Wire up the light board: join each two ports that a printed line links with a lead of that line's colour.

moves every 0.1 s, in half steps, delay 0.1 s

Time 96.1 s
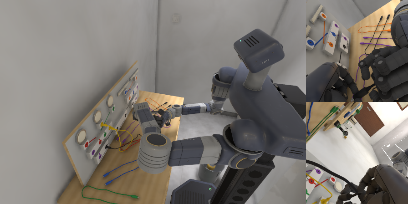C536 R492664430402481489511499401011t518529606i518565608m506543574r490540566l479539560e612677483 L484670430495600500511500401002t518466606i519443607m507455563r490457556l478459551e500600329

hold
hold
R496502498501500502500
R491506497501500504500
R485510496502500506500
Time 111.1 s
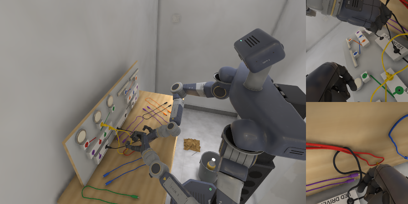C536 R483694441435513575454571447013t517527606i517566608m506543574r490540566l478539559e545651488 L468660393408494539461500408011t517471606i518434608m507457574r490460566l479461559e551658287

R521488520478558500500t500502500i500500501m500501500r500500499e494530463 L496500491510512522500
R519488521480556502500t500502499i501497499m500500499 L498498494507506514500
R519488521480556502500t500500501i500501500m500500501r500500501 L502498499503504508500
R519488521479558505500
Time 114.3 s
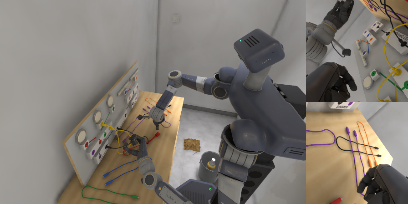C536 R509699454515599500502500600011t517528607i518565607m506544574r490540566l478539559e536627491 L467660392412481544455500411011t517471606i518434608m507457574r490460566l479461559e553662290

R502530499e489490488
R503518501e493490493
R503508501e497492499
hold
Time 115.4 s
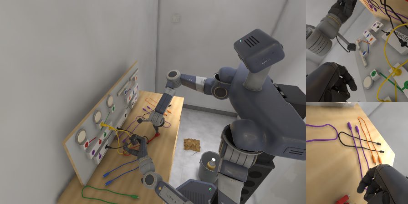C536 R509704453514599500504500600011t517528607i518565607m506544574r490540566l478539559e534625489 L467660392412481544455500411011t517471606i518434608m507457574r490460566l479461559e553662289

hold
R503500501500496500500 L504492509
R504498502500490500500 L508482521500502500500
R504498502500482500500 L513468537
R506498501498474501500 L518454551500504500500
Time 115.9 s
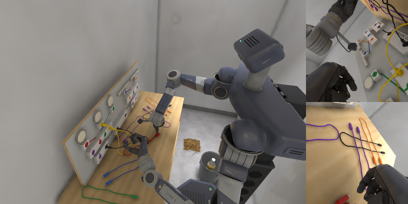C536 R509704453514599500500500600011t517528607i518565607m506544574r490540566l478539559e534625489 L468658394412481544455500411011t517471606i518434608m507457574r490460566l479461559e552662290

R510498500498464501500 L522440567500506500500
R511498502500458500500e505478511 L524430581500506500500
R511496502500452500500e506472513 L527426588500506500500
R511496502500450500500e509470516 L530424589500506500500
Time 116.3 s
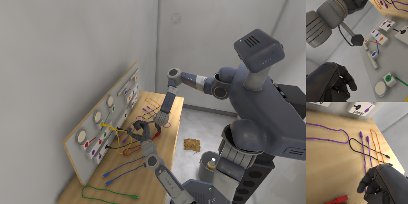C536 R511704454513599504471500596011t517528607i518565607m506544574r490540566l478539559e536620492 L472644411414481548451500413011t517471606i518434608m507457574r490460566l479461559e536658296

R511496502500452500500e509474513 L529424587501508502500
R511496502501454502500e510474515 L527426584501508502500
R509498503501462502500e510478515 L523436572
R508498502500470500500 L521448558500504500500
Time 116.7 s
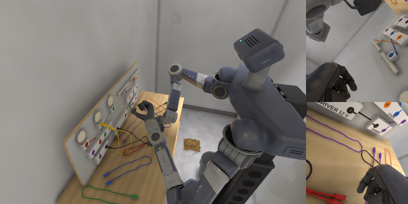C536 R513703454511599509439500579011t517528607i518565607m506544574r490540566l478539559e538614495 L478628430417481552447500415011t517471606i518434608m507457574r490460566l479461559e518651308

R506498501498480501500 L516464540
R504498499498488501500 L512476524501502502500
R503498498500494500500 L506488508501502502500
L503496501
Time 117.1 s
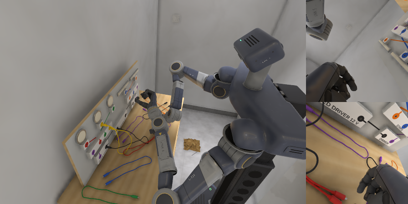C536 R513703455509599509429500570011t517528607i518565607m506544574r490540566l478539559e539613496 L480621438418481554445500416011t517471606i518434608m507457574r490460566l479461559e513647313

hold
hold
hold
hold
hold
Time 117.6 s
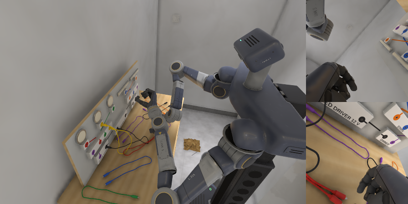C536 R513703455510599510428500570011t517528607i518565607m506544574r490540566l478539559e539613496 L480621438418481554445500417011t517471606i518434608m507457574r490460566l479461559e513647313

L501500497
hold
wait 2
R502504506500496500500
R502506513500492500500
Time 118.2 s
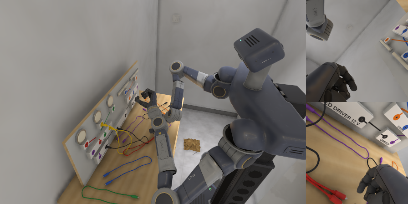C536 R513703455510599510429500570011t517528607i518565607m506544574r490540566l478539559e539613496 L480621438418481554445500417011t517471606i518434608m507457574r490460566l479461559e513647313

R503508522500488500500
R505510525500486500500e518484519
R505524525500486500500
R502540520500488500500e516526516
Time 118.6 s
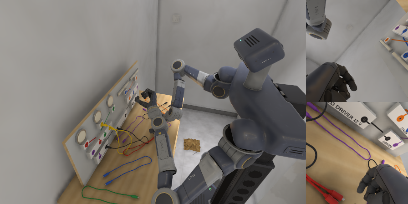C536 R514706460509599511422500563011t517528607i518565607m506544574r490540566l478539559e543611500 L480621438418481554445500417011t517471606i518434608m507457574r490460566l479461559e513647313

R502546513500492500500e521554517
R502542506e522562514
R503534501e515550507
R502528499e508538502
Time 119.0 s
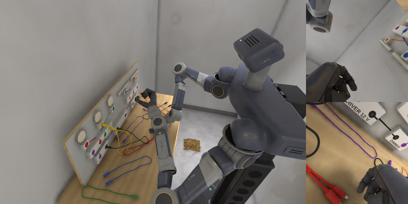C536 R514714462509599511419501559011t517528607i518565607m506544574r490540566l478539559e547620503 L480621438418481554445500417011t517471606i518434608m507457574r490460566l479461559e513647313

R502518499e504524499
R501508497
R496502491
R491502484
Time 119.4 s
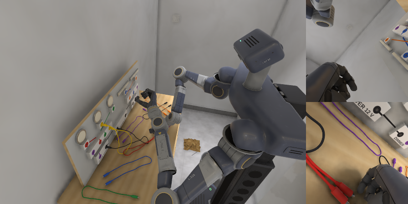C536 R514719462508599511419500559011t517528607i518565607m506544574r490540566l478539559e548625503 L480621438418481554445500417011t517471606i518434608m507457574r490460566l479461559e513647313

R489502481
R488502479t500504500i500497501
R493502486t500505500i500496501
hold
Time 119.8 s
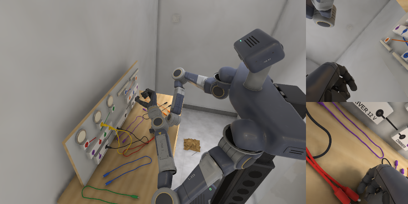C536 R511719459508599511419500559008t517530606i518563607m506544574r490540566l478539559e545627501 L480621438418481554445500417011t517471606i518434608m507457574r490460566l479461559e513647313

R503502498500500500500i500496501
Rt500502500i500496501
Ri500496501
Rt500503500i500496501
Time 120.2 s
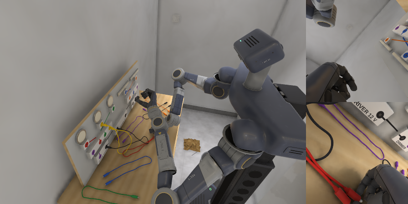C536 R511719458508599511419500559003t517534607i518559607m506544574r490540566l478539559e545627501 L480621438418481554445500417011t517471606i518434608m507457574r490460566l479461559e513647313

R503504498t501500499i500499499
Rt501504497i501495497m500500497r500500497l501500498
Rt502508495i502492495
Rt501509495m500500497r500500497l501501497
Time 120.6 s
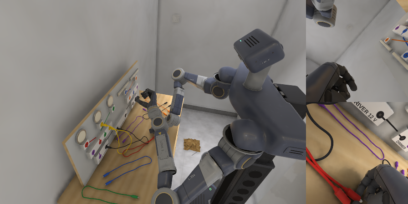C536 R511719458508599511419500559002t517534606i518558607m506544574r490540566l479539559e545627501 L480621438418481554445500417011t517471606i518434608m507457574r490460566l479461559e513647313

Rt501509496i501491497m500500497r500500497
Rm500500497r500500497l501500498
Rm500500497r500500497l500500498
Rt501509496m500500497r500500497l500500498
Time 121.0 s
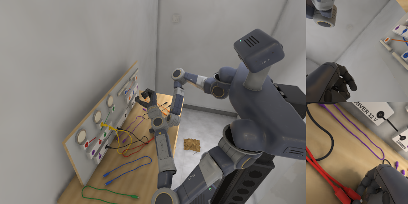C536 R511719458508599511419500559000t517535605i519557607m506544569r490540561l479540556e545627501 L480621438418481554445500417011t517471606i518434608m507457574r490460566l479461559e513647313

Ri502491496m500500497l500500498
Rm500500497r500501497l500501498 L503500498
R503496498 L504508492
R502486496m500501497l500501498 L509516484
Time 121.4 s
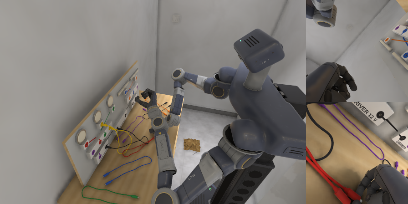C536 R511719458508599511419500559000t517535605i519557607m506544566r490540559l479540553e545627501 L480621437418481554445500417011t517471606i518434608m507457574r490460566l479461559e513647313

R500472493500496500500e496476501 L513530469
R498460490500490500500r500501499l500501499 L519546457
R493450476500480500500 L523562442
R488444465498470501500 L526574433
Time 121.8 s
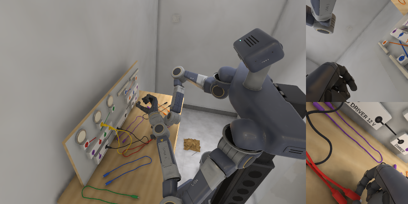C536 R510712457508599512416500555000t517535606i520557607m506545563r490541557l478541551e545621501 L483630430418481554445500417011t517471606i518434608m507457574r490460566l479461559e525656304

R481444452498460501500i501491495r499501499 L527580427
R478446444498452501500e489446491 L529584426
R475450437496446501500e490442490 L529584426
R473450433496442501500e496446491 L530580431
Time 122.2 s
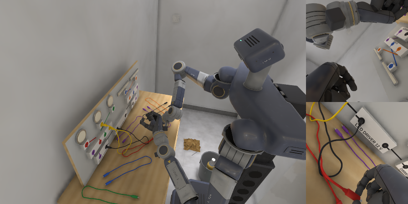C536 R506702447504599512405500530000t517535606i520557607m506545563r490542556l478542551e543613500 L488645416418480554445500417011t517471606i518434608m507457574r490460566l479461559e543663295

R474450435496442501500e500446493 L525568441
R474450435496442501500e500446490 L519556453
R472452435496444501500e497446482 L513540466
R473452436497444499500 L507526478
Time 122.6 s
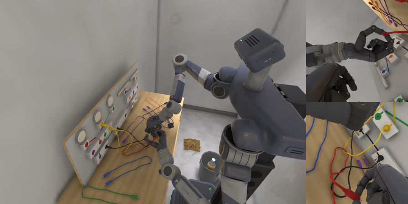C536 R500691433499599510401500487000t517535606i520557607m506545563r490542556l478542551e543601498 L493660404418480554445500417011t517471606i518434608m507457574r490460566l479461559e563665289

R473450436496442498500 L505512489
R474450435496442498500e496464481
R474452438497444499500e494490487
R476454441497446499500e489502488
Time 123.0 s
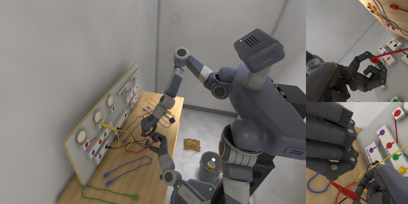C536 R494681418497600507415501447000t517535606i520557607m506545563r490542556l478542551e542590493 L494664401418481554445500417011t517471606i518434608m507457574r490460566l479461559e567664288

R479460449497454499500t502507497i500493496e488510489
R483468458497462499500t502506497e485520493
R489478471499472498500t502507497e487524495
R496486481499482498500t501504498i501496497r500501499
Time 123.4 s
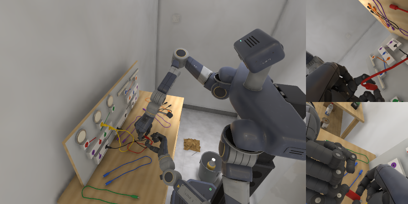C536 R488672407495600504438500421001t518535606i519557607m506545563r490542556l478542551e539591490 L494664401418481554445500417011t517471606i518434608m507457574r490460566l479461559e566664288

R502494492t501503499i501497498
R502496499498498501500
hold
hold
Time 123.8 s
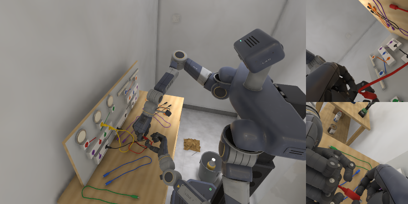C536 R487670404495600503445500416001t518535606i519557607m506545563r490543556l478542551e538594490 L494664401418481554445500417011t517471606i518434608m507457574r490460566l479461559e566664288

Rt500505498i500495498
hold
R504500502
hold
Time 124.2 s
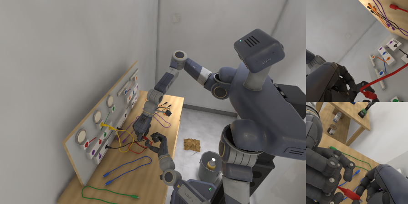C536 R487670404495600503445500416001t518535606i518557607m506545563r490543556l478542551e538594490 L494664401418481554445500417011t517471606i518434608m507457574r490460566l479461559e566664288

hold
R503500501
hold
hold
L495504503501498504500
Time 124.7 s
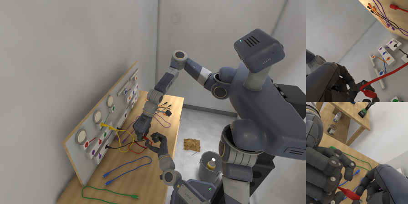C536 R487670404495600503445500416001t518535606i518557608m506545563r490543556l478542551e538594490 L494664401418481554445500417011t517471606i518434608m507457574r490460566l479461559e566664288

L490510507503498508500
L488514511507498510500
L486514512508498511500t500496500i500505500
L487512509507498510500t500495500
